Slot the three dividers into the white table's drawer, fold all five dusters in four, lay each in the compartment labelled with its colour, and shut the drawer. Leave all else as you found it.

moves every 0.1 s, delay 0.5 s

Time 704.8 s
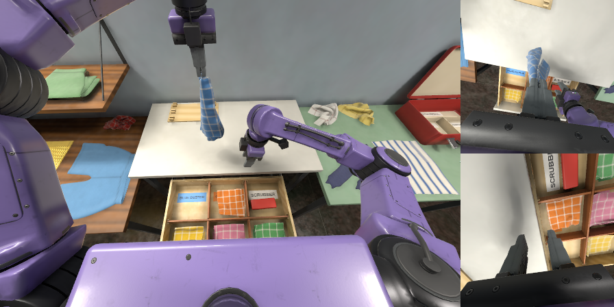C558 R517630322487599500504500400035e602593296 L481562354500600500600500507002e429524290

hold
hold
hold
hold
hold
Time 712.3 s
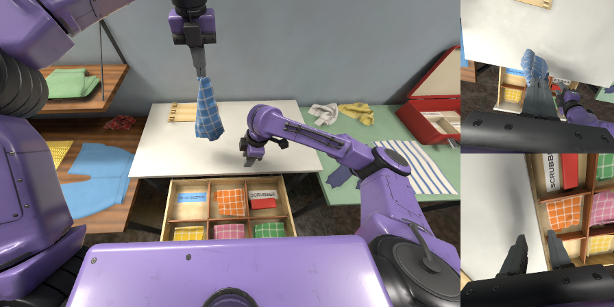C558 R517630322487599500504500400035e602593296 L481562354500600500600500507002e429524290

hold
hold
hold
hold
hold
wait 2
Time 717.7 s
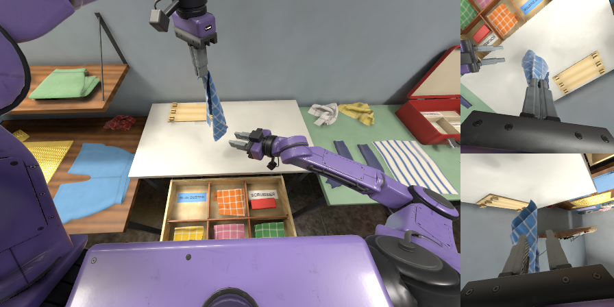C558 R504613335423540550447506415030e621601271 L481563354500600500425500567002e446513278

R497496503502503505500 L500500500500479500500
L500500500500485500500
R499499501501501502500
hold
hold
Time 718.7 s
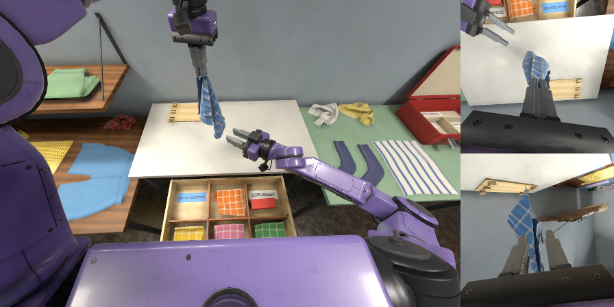C558 R501610338423523559440501420030e617610266 L481562354500600500402500522002e450512276

R498498501 L500500500500482500500
R499499501501501502500 L500499499501482500500
L500499499501486500500
hold
L500500500
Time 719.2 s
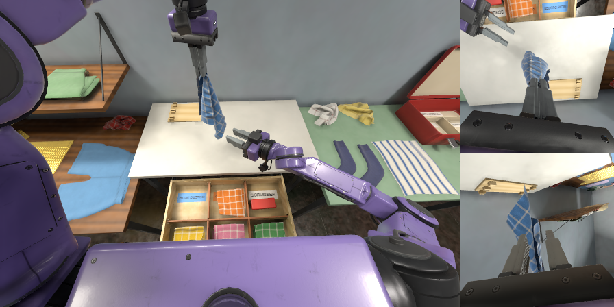C558 R501610338423523559440501420030e617610266 L481563354500600500402500521002e450512276

hold
hold
hold
hold
hold
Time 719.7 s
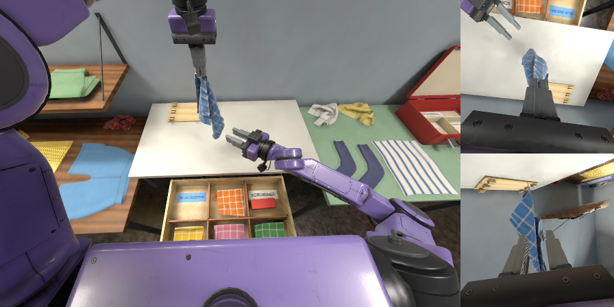C558 R501609338423521560439500421030e616612266 L481562354500600501400500501002e452512275

hold
hold
hold
hold
hold
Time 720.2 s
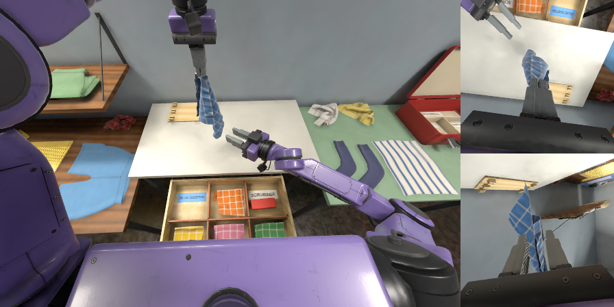C558 R501609338423521560439500421030e616612265 L481562354500600501400500500002e452512275

hold
hold
hold
hold
hold
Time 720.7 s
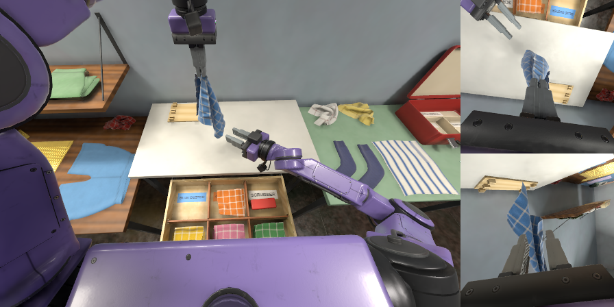C558 R501609338423521560439500421030e616612265 L481562354500600501400500500002e452512275

hold
hold
hold
hold
hold
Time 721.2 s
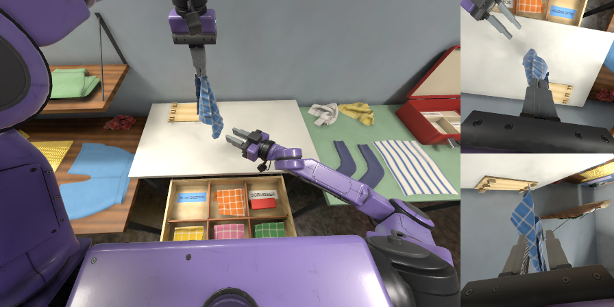C558 R501609338423521560439500421030e616612265 L481562354500600501400500500002e452512275

hold
hold
hold
hold
hold
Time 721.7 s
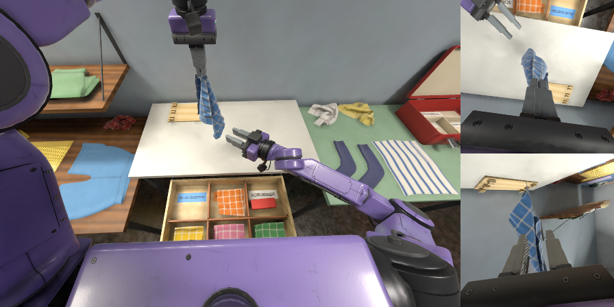C558 R501609338423521560439500421030e616612265 L481562354500600501400500500002e452512275

hold
hold
hold
hold
hold
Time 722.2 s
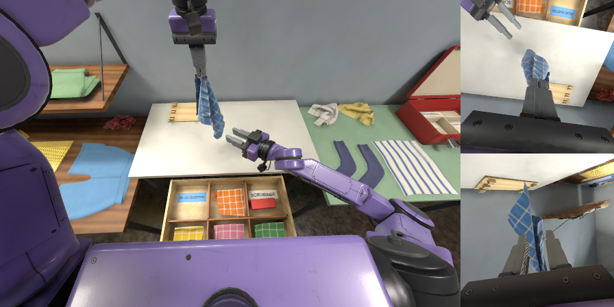C558 R501609338423521560439500421030e616612265 L481562354500600501400500500002e452512275

hold
hold
hold
hold
hold
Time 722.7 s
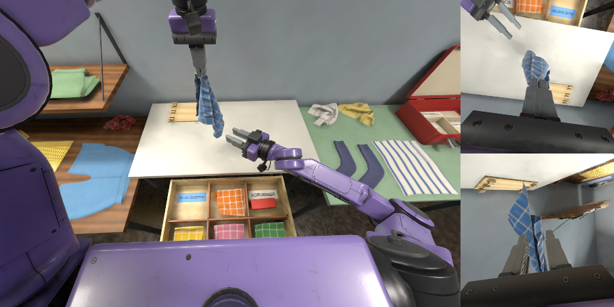C558 R501609338423521560439500421030e616612265 L481562354500600501400500500002e452512275

hold
hold
hold
hold
hold
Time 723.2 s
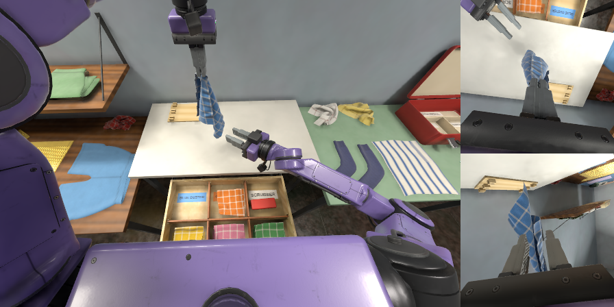C558 R501609338423521560439500421030e616612265 L481562354500600501400500500002e452512275

hold
hold
hold
hold
hold
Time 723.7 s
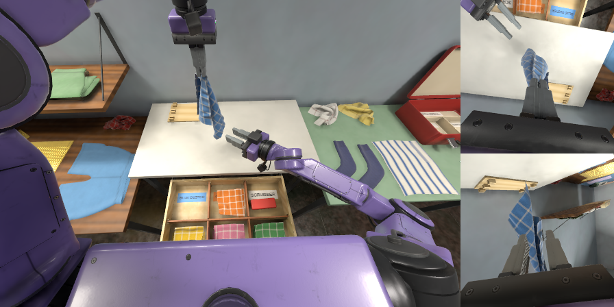C558 R501609338423521560439500421030e616612265 L481562354500600501400500500002e452512275

hold
hold
hold
hold
hold
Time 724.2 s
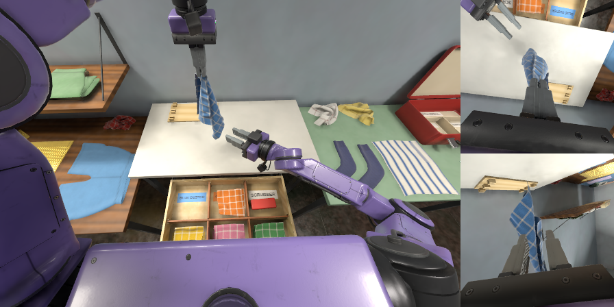C558 R501609338423521560439500421030e616612265 L481562354500600501400500500002e452512275

hold
hold
hold
hold
hold
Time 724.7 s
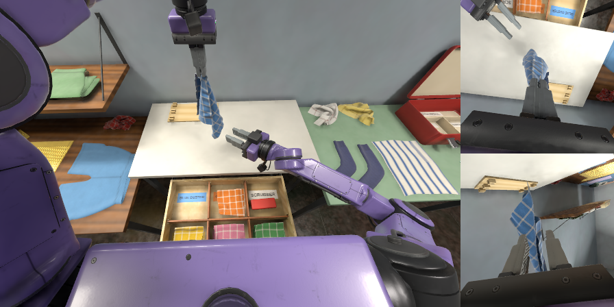C558 R501609338423521560439500421030e616612265 L481562354500600501400500500002e452512275

hold
hold
hold
hold
hold
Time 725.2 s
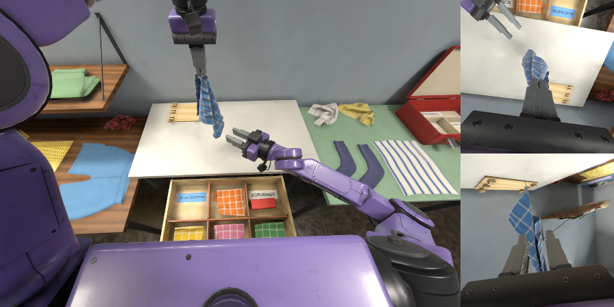C558 R501609338423521560439500421030e616612265 L481562354500600501400500500002e452512275

hold
hold
R493499505499499502500
R486499509497498504497
R480499514496498506500
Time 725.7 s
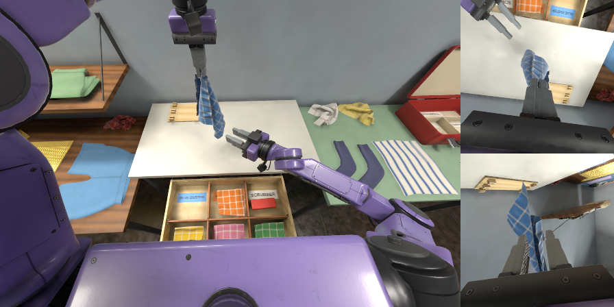C558 R501609338423521560439500421030e616612265 L481562354500600501400500500002e452512275

R477499516496498506500 L499500500
R477500516496497507500
R477499516496497507500
R478499516496497507500
R479499515496498506500
R484500511497498504500
hold
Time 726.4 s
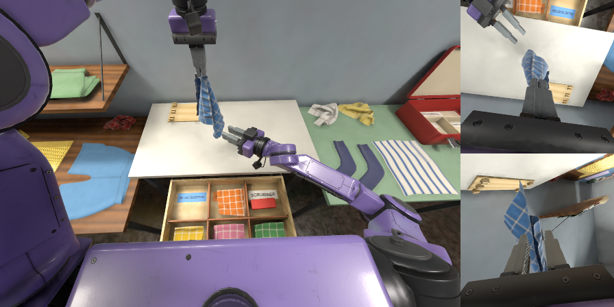C558 R496609341421519558440495420027e612614270 L481562354500600501400500500002e452512275

hold
R499499500500500501500
hold
R500500500
hold
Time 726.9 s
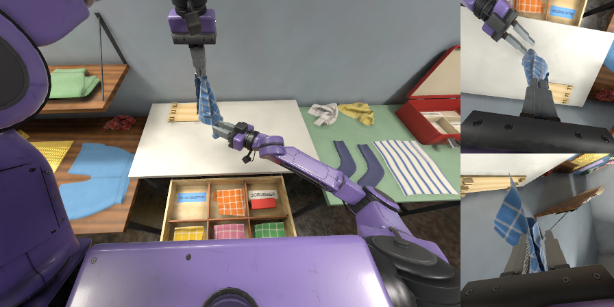C558 R487609348417514554444485418027e604616277 L481562354500600501400500500002e452512275

hold
hold
hold
hold
hold
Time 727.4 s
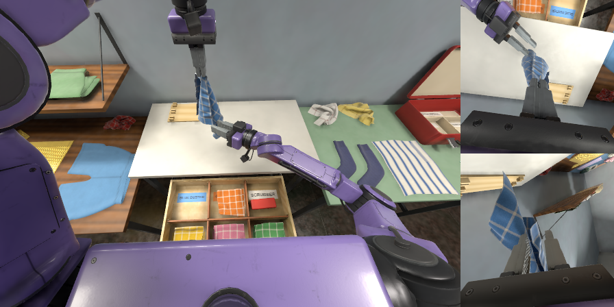C558 R487609348417514554445484418027e604617277 L481562354500600501400500500002e452512275

R499500499500501499500
R498500499501506498500
R497500498501512498503
R497500498501518497500
R498499498501521497500
R498498499501520497500e454540471
R496496498501517498500e443541463
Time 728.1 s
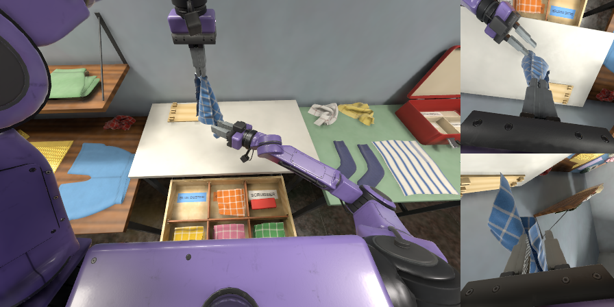C558 R487609348417514554444484419027e604617277 L481562354500600501400500500002e452512275

R495496498501514499500e412548437
R499499499500512499500e395542420
R503502501500510499503e408528428
R506504502
hold
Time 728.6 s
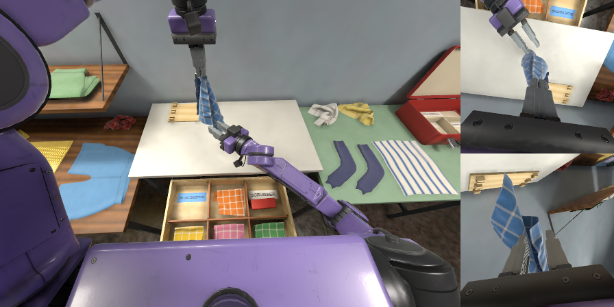C558 R485609347433516572426489434030e588633267 L481562354500600501400500500002e452512275

hold
hold
R500500500
hold
hold
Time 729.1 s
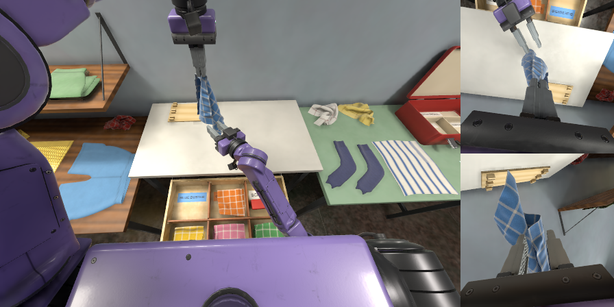C558 R486609347441516579419490442033e561644246 L481562354500600501400500500002e452512276

hold
hold
hold
hold
hold
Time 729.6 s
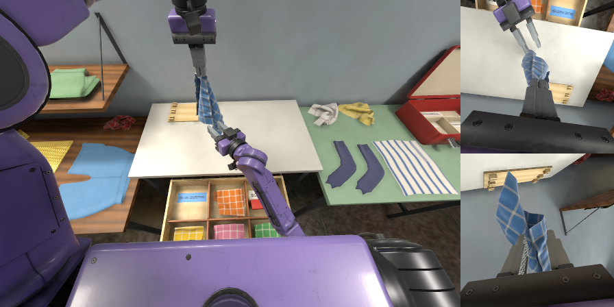C558 R485609347442516580419490443033e560644245 L481562354500600501400500500002e452512275

hold
hold
hold
hold
hold
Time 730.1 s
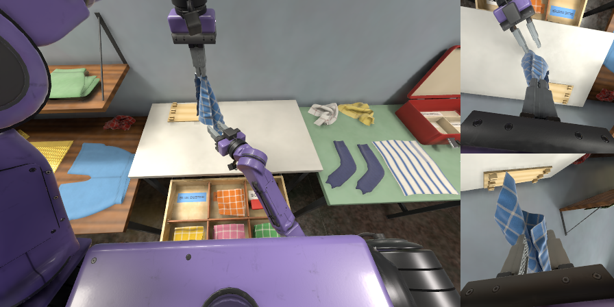C558 R485609347442516580419490443033e559644245 L481562354500600501400500500002e452512275

hold
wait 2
R497501499500497500500
R494501499500494500500
R493501503
R496501507
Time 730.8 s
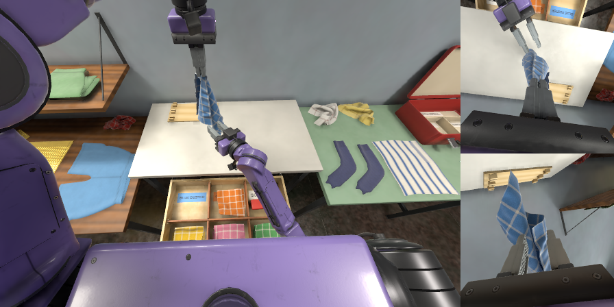C558 R485609347442516580419490443033e559644245 L481562354500600501400500500002e452512275

R498501510
R499502511
R499501511e504497513
R499501511e505497514
R499501511
R500501511
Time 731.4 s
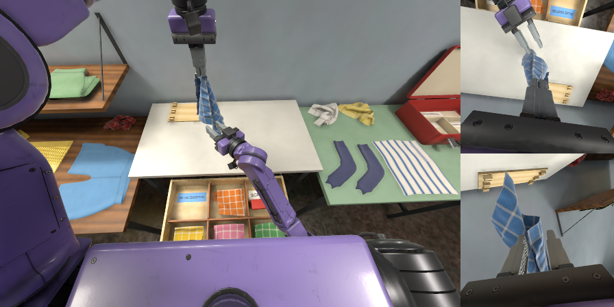C558 R484609348438516577421490439033e561643248 L481562354500600501400500500002e452512275

R500501508
hold
hold
hold
hold
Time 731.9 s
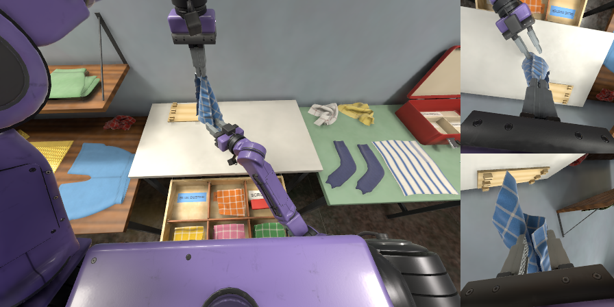C558 R483610352438516577422490439033e563643253 L481562354500600501400500500002e452512275

hold
hold
hold
hold
hold
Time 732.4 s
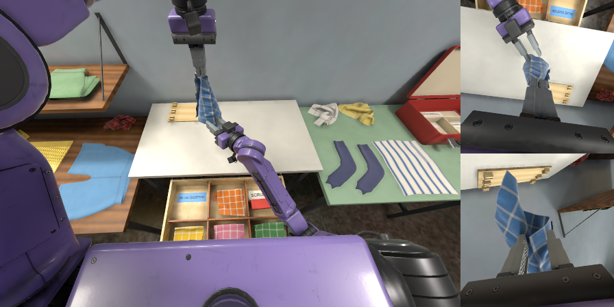C558 R483610354438516577422490439033e563642255 L481562354500600501400500500002e452512275

hold
R498500504
R496501507500500500492
hold
R497500504
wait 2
R500500500
R500500500500500500492
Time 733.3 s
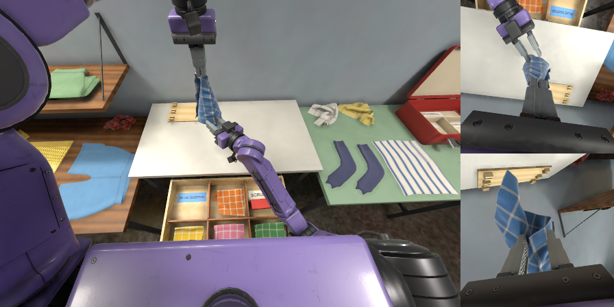C558 R483610355438516577422490439025e562642256 L481562354500600501400500500002e452512275

hold
hold
hold
R500500500500500500493
hold
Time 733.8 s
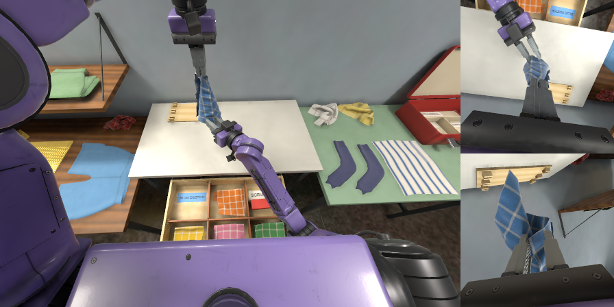C558 R482610356438516577422490439025e562642256 L481562354500600501400500500002e452512275

hold
hold
R500500500500500500495
R500500500500500500495
hold
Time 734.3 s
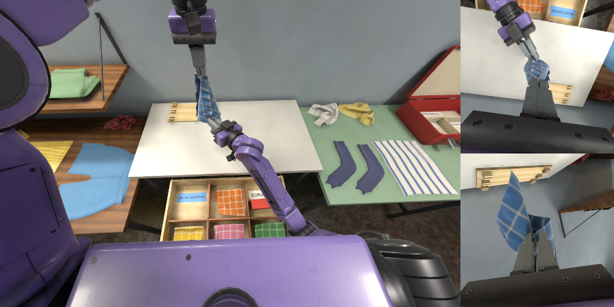C558 R482610356438516577422490439010e562642256 L481562354500600501400500500002e452512275

hold
hold
hold
hold
hold
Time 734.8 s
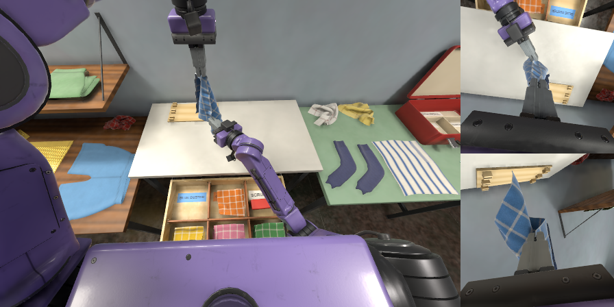C558 R482610356438516577422490439002e562642256 L481562354500600501400500500002e452512275

hold
hold
hold
hold
hold
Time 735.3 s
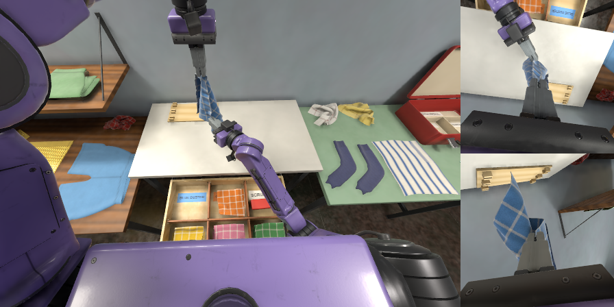C558 R482610356438516577422490439002e562642256 L481562354500600501400500500002e452512275

hold
hold
hold
hold
hold
hold
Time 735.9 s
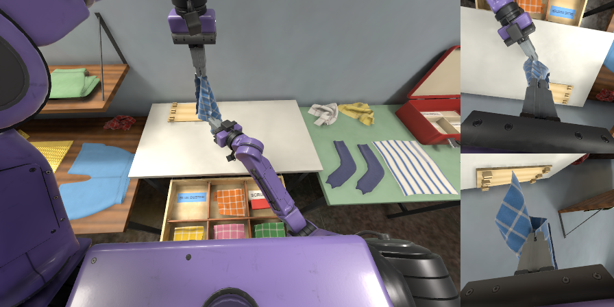C558 R482610356438516577422490439002e562642256 L481562354500600501400500500002e452512275

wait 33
R504498500498498497500e509497510 L499499501
R507497501497496494500e517494519 L497499501500501500500
R511494502497495491500e525490527 L495499502
R513494504496494490500e528487531 L494499502500502500500
R515493504496493489500e530484534 L494499503500502500500
R515492504495492488500e533479537 L494499502500502500500
R516491503495492487500e536473540 L493499503500502500500
R516491504495491486500e538467541 L493499503500502500500
R517491504495491486500e538462541 L493500503500503500500
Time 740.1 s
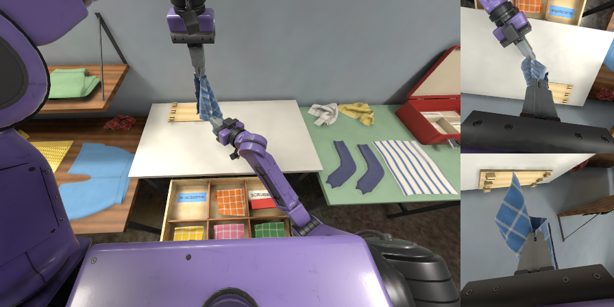C558 R484609356436522574423493436002e566641261 L480562354500600501400500501002e451512275

R517491505494491485500e537458539 L493501503
R518490505494491485500e534454537 L493502503500503500500
R518489504493490485500e531452534 L493503503500503500500
R518489505493490484500e527450531 L494504503
R518488504493490484500e523449528 L494505504500503500500
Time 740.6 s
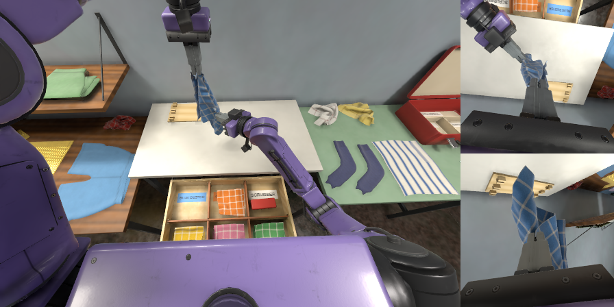C558 R490606358434537565430501429002e579632275 L478562356500600501400500504002e450512276

R518488505494490484500e519449525 L494505504
R518488505494490484500e514449523 L494506504500503500500
R518489505493489483500e511451520 L494508504500503500500
R518489504493489483500e506451519 L495509504500503500500
R517489504493489483500e502453517 L495510504500503500500
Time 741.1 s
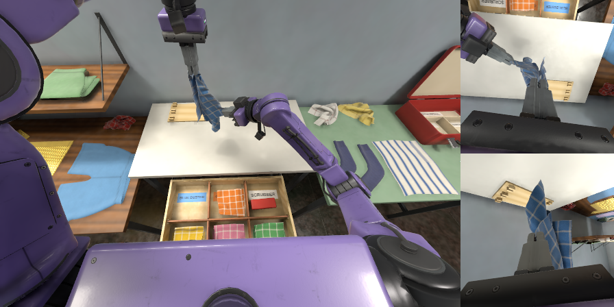C558 R497603360436555553440507420002e592616288 L475563357500600501400500507002e449512277

R517489505493490483500 L496511504500503500500
R516489505493490483500 L496512504500503500500
R516489504493490483500 L496513504500503500500
R515490504494490484500 L497514504500503500500
R514490504494489484500 L497515504500503500500
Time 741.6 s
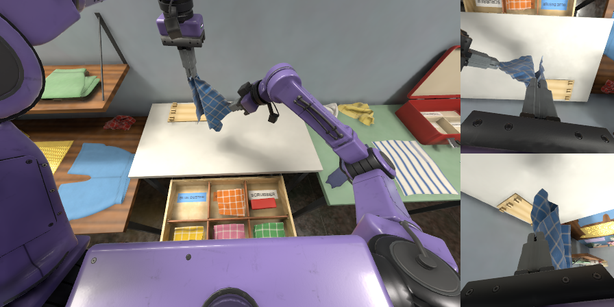C558 R504598362445574538456512411002e598593299 L473566359500600500401500512002e447513278

R514492504494490484500 L498516504500503500500
R513491504494490484500 L498516504500503500500
R512492504494491484500 L499516504
R511492504494491485500e480478508 L499516504500503500500
R511493504494491485500e478479508 L499517504
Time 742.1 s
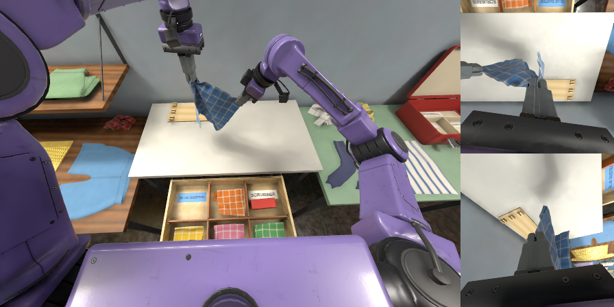C558 R510594363458588524471512405002e594580304 L471571360500600500401500516002e446514280

R510493503495491486500e479481507 L500517503500503500500
R509493503495491486500e478482506 L501516503
R508493503495492487500e479480505 L501516503500502500500
R508494503495493487500e479481504 L501515503501502500500
R507494503496493488500 L501515503501502500500
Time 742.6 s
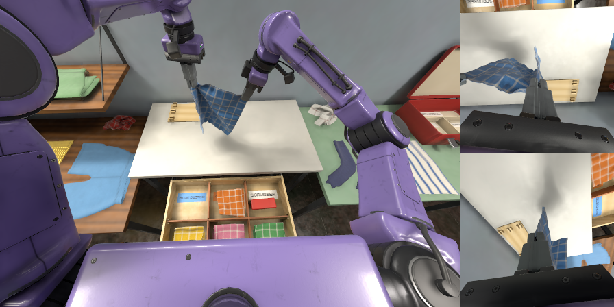C558 R515591365474596513485509402002e589572307 L471577362500600500402500519002e446515281

R506495502496493489500 L502514503500502500500
R505495502497494490500 L502513503500502500500
R503496501498496493500 L501509502
R502498501
hold
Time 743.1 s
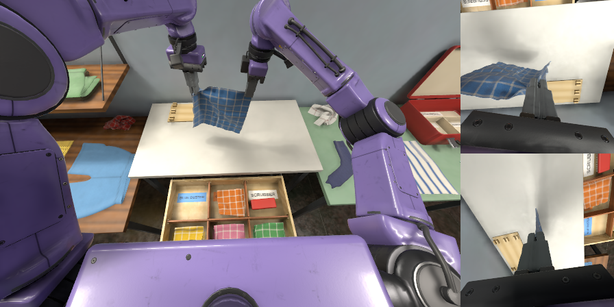C558 R518589366492600503498503400002e579564309 L471584363500600500402500522002e446517284

hold
hold
hold
hold
hold
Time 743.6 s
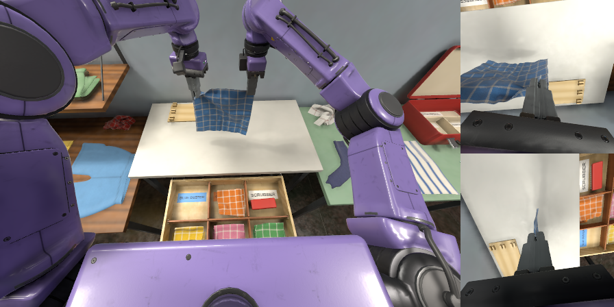C558 R520588367500600500503500400002e575560309 L471587364500600500403500524002e447518285

hold
hold
hold
hold
hold
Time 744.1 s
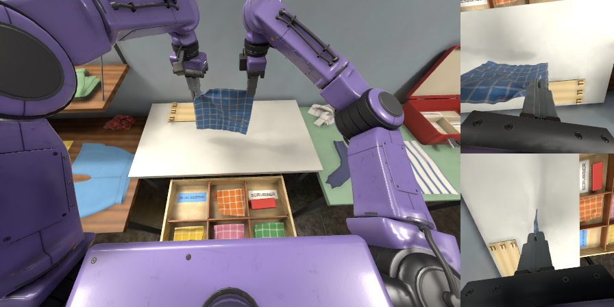C558 R520588367501600500503500400002e574560310 L471587364500600500403500524002e447518285

hold
hold
hold
hold
R500502510502500500500 L500503510503500500500
R500505521505500500500 L499506521506500500500
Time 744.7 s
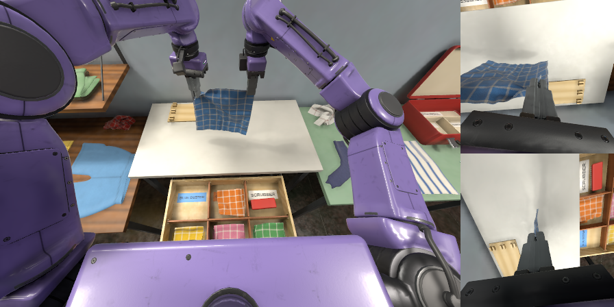C558 R520588367501600500503500400002e574560310 L471587364500600500403500524002e447518285

R499508530508500500500 L499509530508500500500
R499510534509500500500e485513503 L499509534509500500500
R499510535510500500500e484515503 L498510535510500501500
R499510535510500501500 L498509535510500501500
R499509534511500501500 L498509535511500501500
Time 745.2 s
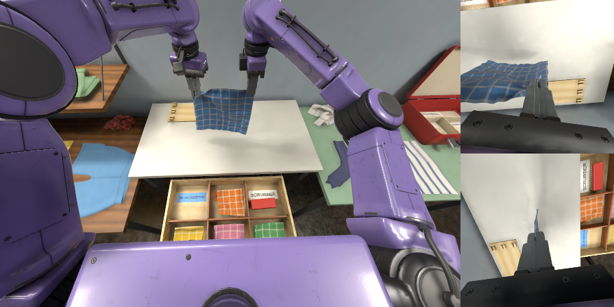C558 R520588369501600502503502400002e573560310 L471588366500600502403499524002e447519286

R499509535511499500500 L499509534510500500500
R498509535511499500500 L499509535510500500500
R499510533510500500500 L499509532510500500500
R499511517 L499511517
R500512499503500500500 L500513499503500500500
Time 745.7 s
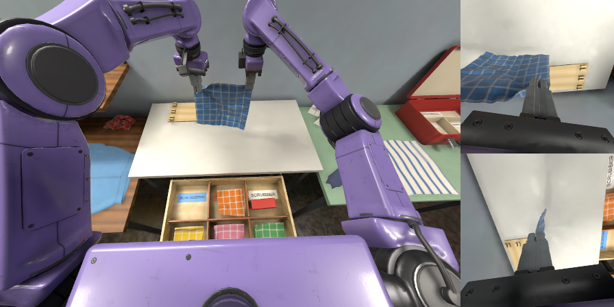C558 R519591381500599512503512401002e568564311 L471591378499599513403496524002e448524290

R501513484499500500500e520517499 L501514484499500500500
R502514476497500500500 L501514476497500500500
R501515474496500500500 L501514474496500500500
R501516474496500500500 L500516474495500500500
R501519473495500500500 L500519472494500500500
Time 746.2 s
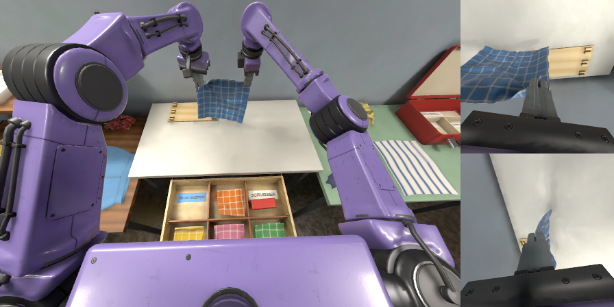C558 R519596392500597523503523403002e563565311 L471595389499597524403494523002e450531295

R501523470494500500500 L501522470494500500500
R501525468493500500500 L501524468494500500500e495491493
R502527467493500499500 L502525467494500500500
R502527467493500499500e518515495 L501526467493500500500
R501527468493500500500e517514495 L501527468493501500500
